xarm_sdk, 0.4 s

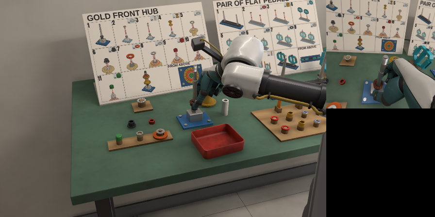R 454 -431 64, 42 18 -89, 40 -91 0, 22, tips 15 21 124, 15 72 125, 7 43 74, -10 40 65, -22 39 59. Base. Camera 164 245 458, 44 -75 -50, -87 -49 -4
arm.set_servo_cartesian([454.1, -431.4, 64.3, 180.0, -27.1, 23.8])
arm.set_gripper_position(193)
arm.move_thumb(15.0, 21.1, 123.8)
arm.move_index(15.0, 72.4, 125.2)
arm.move_middle(6.6, 43.5, 73.5)
arm.move_ring(-9.7, 40.2, 65.5)
arm.move_little(-21.5, 39.3, 59.1)
base.move(0.0, 0.0, 0.0)

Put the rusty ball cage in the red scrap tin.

arm.set_servo_cartesian([454.0, -431.4, 67.8, 180.0, -27.1, 23.7])
arm.set_gripper_position(121)
arm.move_thumb(15.0, 25.9, 123.9)
arm.move_index(15.0, 65.1, 125.2)
arm.move_middle(6.6, 43.4, 74.7)
arm.move_ring(-9.8, 40.2, 66.7)
arm.move_little(-20.7, 39.3, 59.2)
